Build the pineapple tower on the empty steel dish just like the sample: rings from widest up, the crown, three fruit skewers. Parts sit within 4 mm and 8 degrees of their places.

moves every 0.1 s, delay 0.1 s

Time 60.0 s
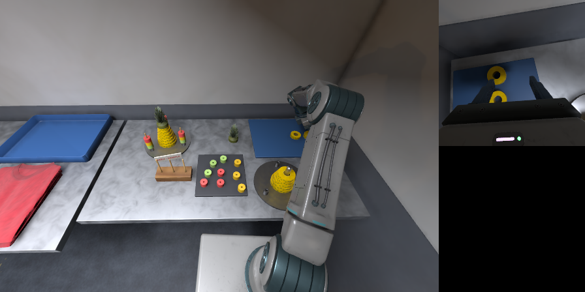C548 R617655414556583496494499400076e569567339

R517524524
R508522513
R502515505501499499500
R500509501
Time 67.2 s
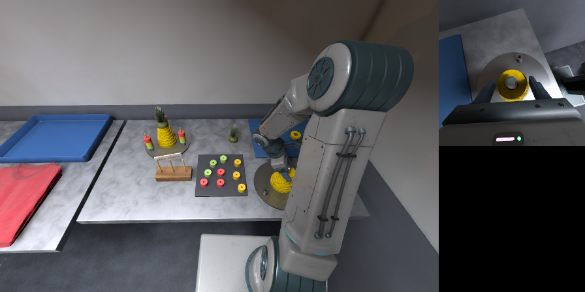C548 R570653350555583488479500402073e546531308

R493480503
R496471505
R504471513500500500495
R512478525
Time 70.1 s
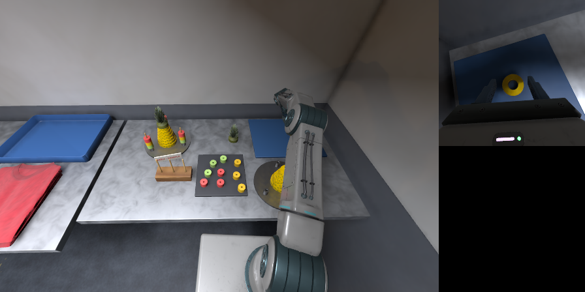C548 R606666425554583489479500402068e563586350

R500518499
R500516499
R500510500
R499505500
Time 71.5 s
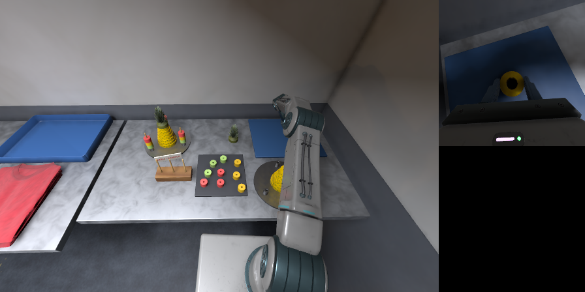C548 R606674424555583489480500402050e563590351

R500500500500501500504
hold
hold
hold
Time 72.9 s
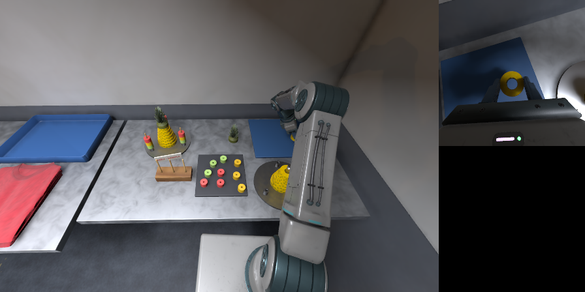C548 R596659405555583489480501402050e560561338

R476476450
R476476450
R476476451
R476475451
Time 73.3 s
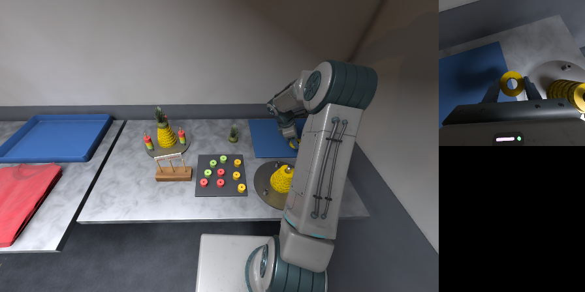C548 R587649385555583489480501402050e554543323

R476475451
R475475451
R476477452
R479484457
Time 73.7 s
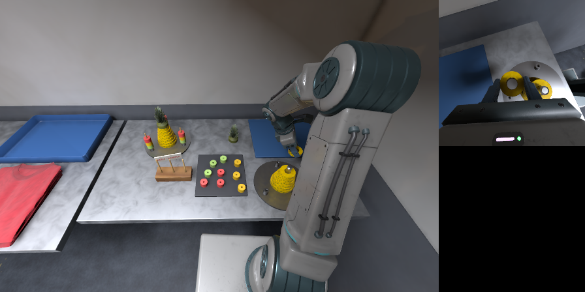C548 R577639365555583489480501402050e548530306

R483493465
R489503479
R495510492
R499512499
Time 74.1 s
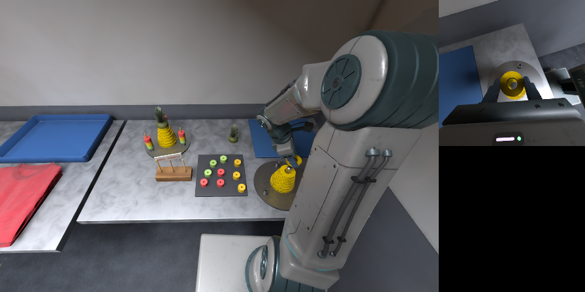C548 R570635351555583489480500402050e543525294

R500510500
R500506500
R500504500
R500503500
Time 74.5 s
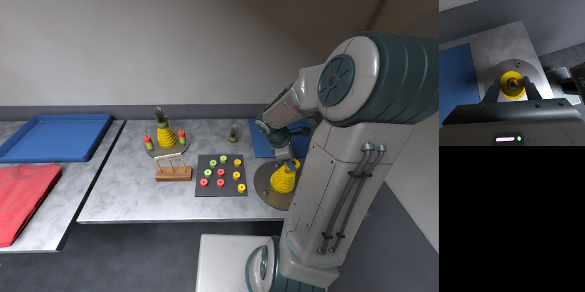C548 R570639350555583488480500402050e544526297

hold
R500500500
hold
hold
R499503500
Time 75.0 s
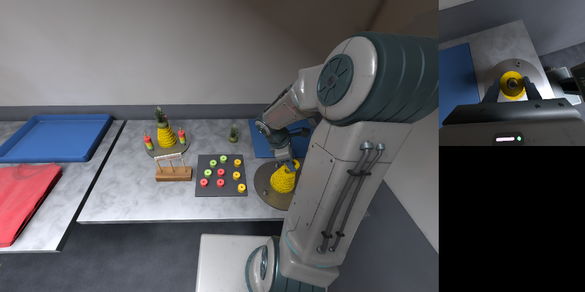C548 R570640350555583488480500402050e544526297

R499507500
R499511500
R500512500
R500515500
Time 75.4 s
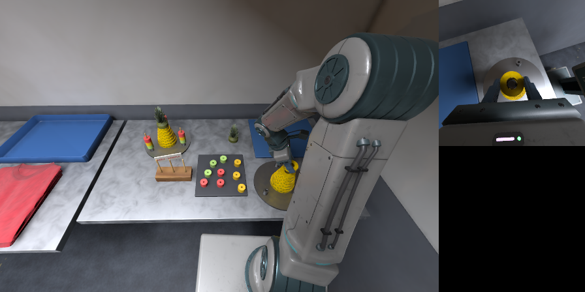C548 R570643350555583488479500402050e544527299

R500516500
R500514500
R500510500
hold
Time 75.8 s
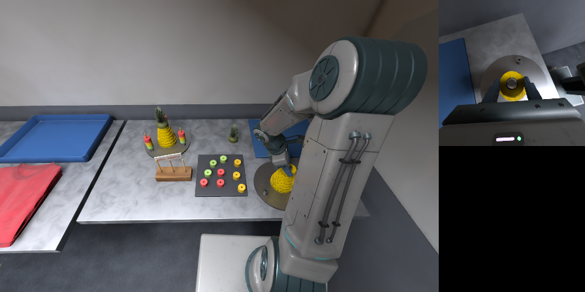C548 R570649350555583488480500402050e545529304

hold
hold
R500500500500500500515
hold
hold
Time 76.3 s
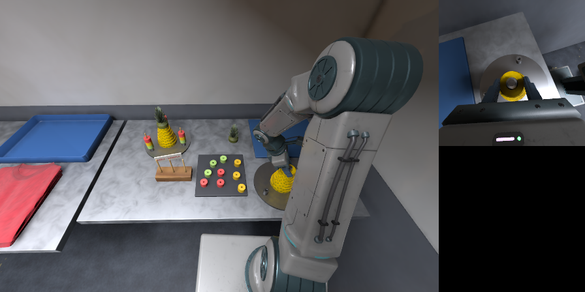C548 R570649350555583489480500402055e545529305

hold
R498497501
R494490501
R491484503500499500500
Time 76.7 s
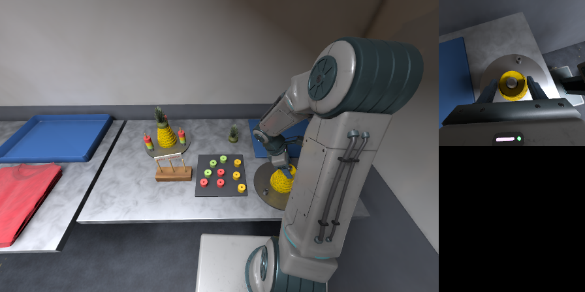C548 R569649350555583488480500402065e545529305

R490482505
R486482513500496499513
R477484524499493497500
R468485534499489495500
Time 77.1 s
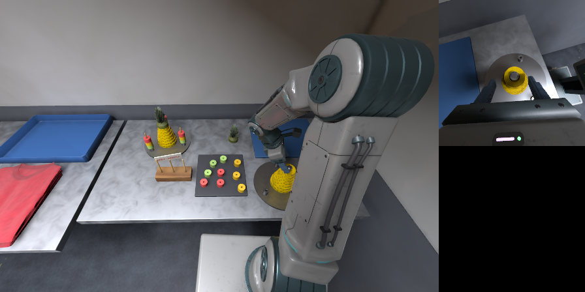C548 R564641354556582491483500401078e543527301

R463488540499487495500e491510520
R461489542500487495500
R461491543500487494500
R460494544501486494500
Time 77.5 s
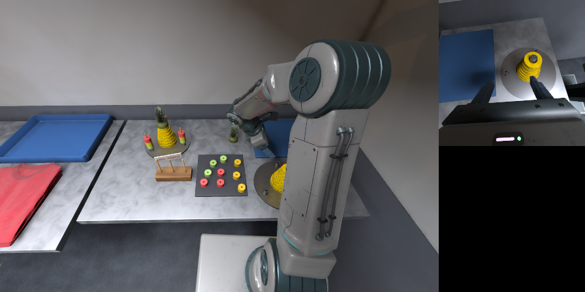C548 R549636370562578500500500400078e539531308

R460497544501486495500
R461500543501486495500
R460503543501486494500
R460506543502486494500
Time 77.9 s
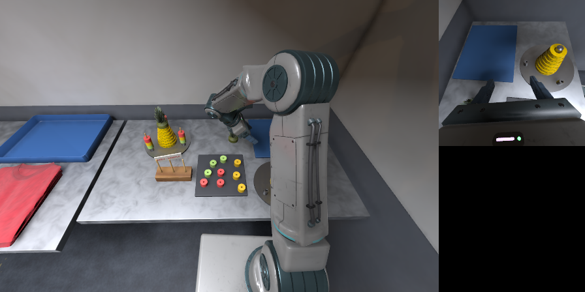C548 R533635387567573513520500402078e532538318

R460509543502486495500
R462514542502487495500
R464520539502488496500
R470528533502489496500
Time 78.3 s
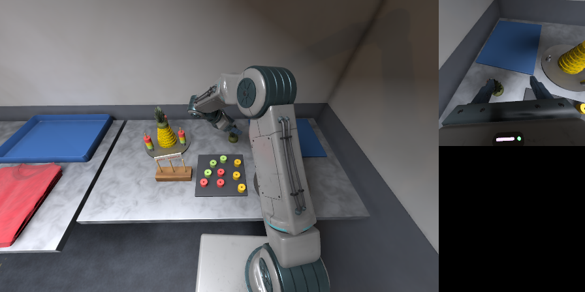C548 R516640404569568527537499407078e522548329

R478535525502491497500
R486541517502494498500
R491543510e491529517
R496538505501498500500
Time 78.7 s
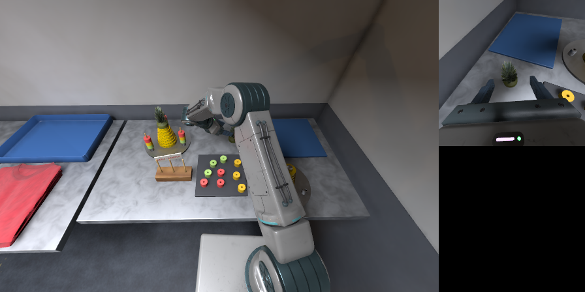C548 R508655413568564535546500411078e514561338

R499528502
R500517500
R500510500
R500505500
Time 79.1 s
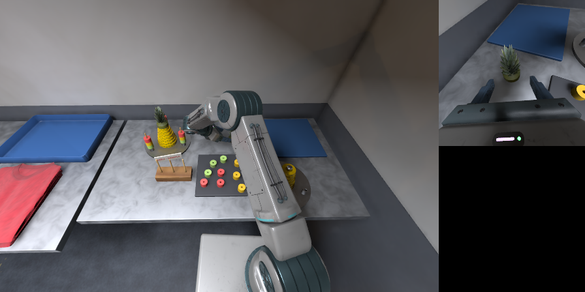C548 R507665414567564536547500412078e512569342

hold
hold
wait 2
R506506503
R512512507
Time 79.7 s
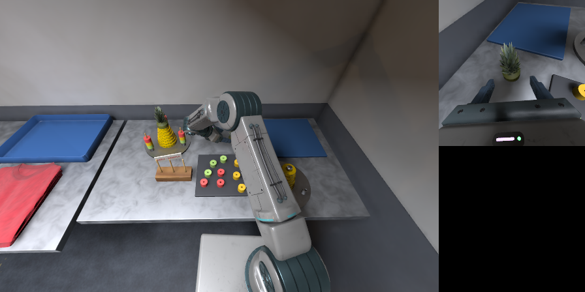C548 R507666414567564537548500412078e512570342

R519518511
R521519513
R520518511
R516514509
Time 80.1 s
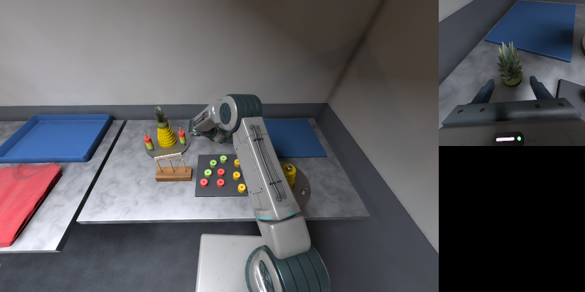C548 R513672418567564536547500412078e514574345

R509508505
R505504502
hold
hold
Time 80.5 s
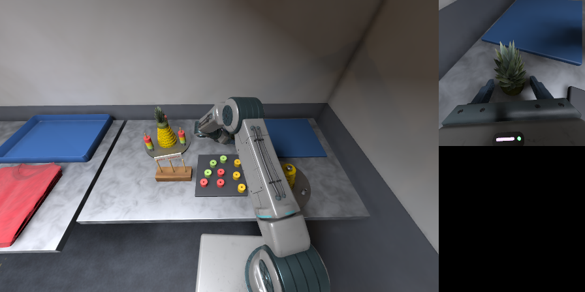C548 R518676421567564537547500412078e515577347

hold
R500499500500500500468
R500500500
hold
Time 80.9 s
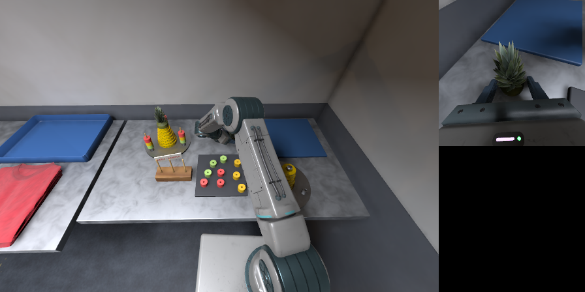C548 R518676421567564537548500412053e515577347

hold
hold
R500500500500500500492
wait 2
R500494500
R502487498499501500500
R509478488500504500500
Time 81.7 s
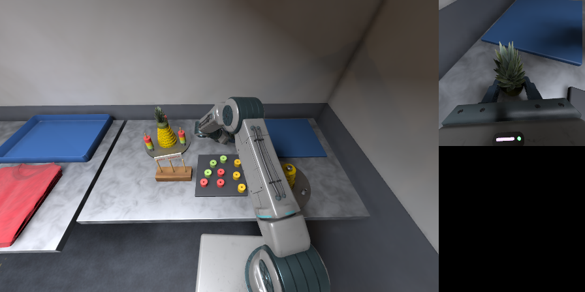C548 R518676420567564537548500412050e515577347

R517475477500507500500
R524473467500509500500
R529475461500511500500e518468484
R531475457500512500500
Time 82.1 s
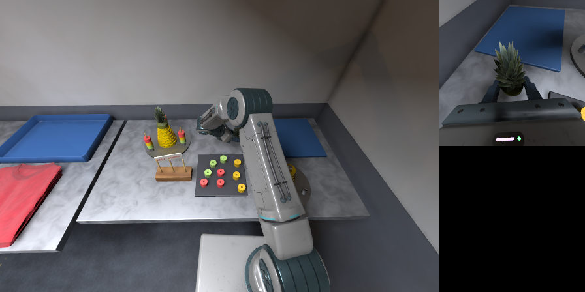C548 R524666413570565531541500409050e519566342

R532475456499513500500
R531475457499513500500
R531476457499513499500
R532476457500513499500
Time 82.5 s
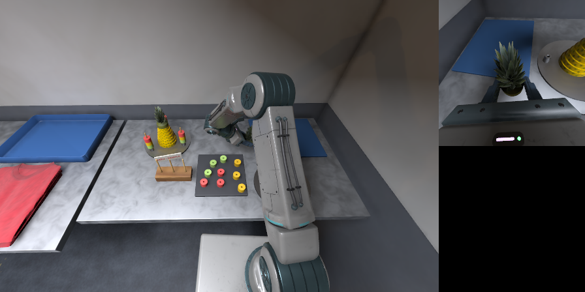C548 R536656396574565519525500403050e526553334

R531475456500513500500
R531475456500513500500
R531476457499513500500
R531476457499513500500
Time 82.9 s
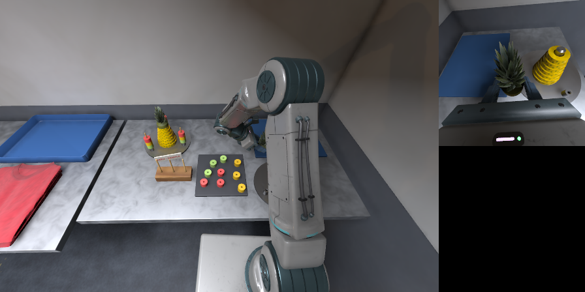C548 R549646378576564506508501400050e532541323

R531476457500513500500
R530476457500512500500
R528479459499512500500
R524488466499510500500
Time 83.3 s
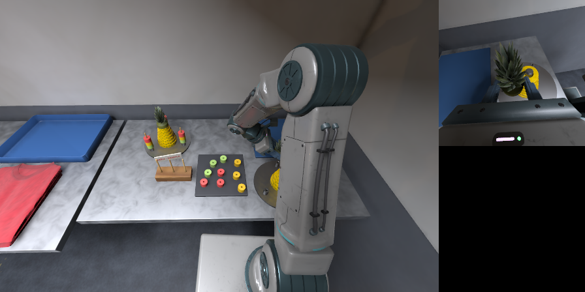C548 R562637361576565493491500400050e536532310

R518498475500508500500
R510506487
R503510495
R501510499
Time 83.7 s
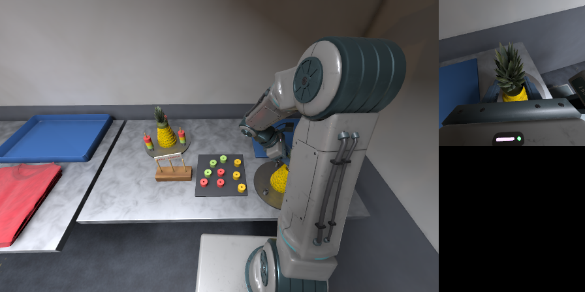C548 R569635350575565485480500402050e539529304

R500508500
R500506500
R500504500
R500502501
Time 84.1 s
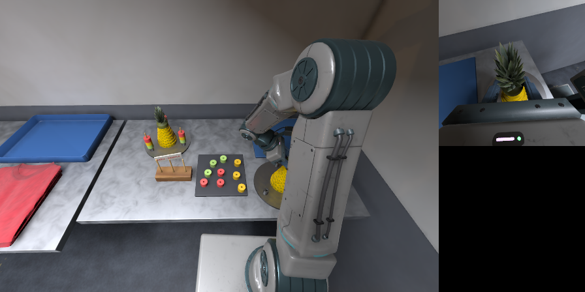C548 R570638350575565485480500402050e539530307

hold
R500500500
hold
hold
R499504500
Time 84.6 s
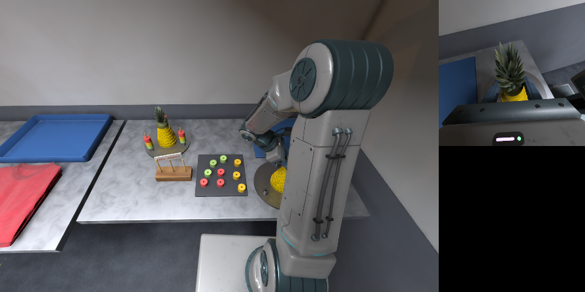C548 R570639350575565485480500402050e539530307

R499508500
R499511500
R500510500e503505510
R500510500e504505510
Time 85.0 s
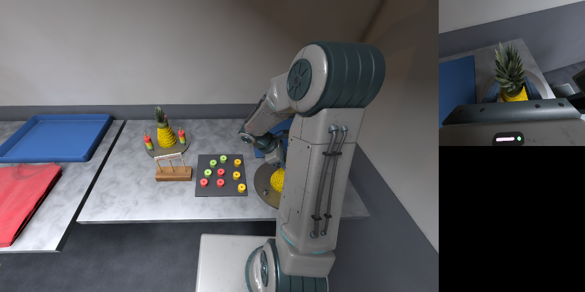C548 R569642350575565485480500402050e539532309

R500509500
R500506500
hold
hold
